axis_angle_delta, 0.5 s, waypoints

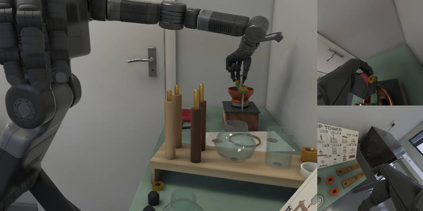R 289 -501 348, 0 0 -100, 50 -87 0, 96, tips 15 -12 123, 21 106 124, 4 106 125, -13 107 122, -28 104 102. L 589 339 185, -5 3 -100, 37 -93 -5, 31, tips 14 -24 124, 24 -69 125, 6 -71 125, -10 -41 62, -21 -40 56. Base. Camera 440 -759 377, -15 95 -26, 99 15 -3

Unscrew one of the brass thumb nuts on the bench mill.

right position: 0.0 0.0 0.0; rotation: -0.51 -0.86 0.02 0.1
left position: 0.0 0.0 0.0; rotation: -0.01 0.00 -1.00 42.0; gripper: 3.2; thumb: 0.0 0.1 0.0; index: 0.0 0.0 0.0; ring: 0.0 0.0 0.4; little: 0.1 0.0 0.1
base: -0.1 0.0 0.0
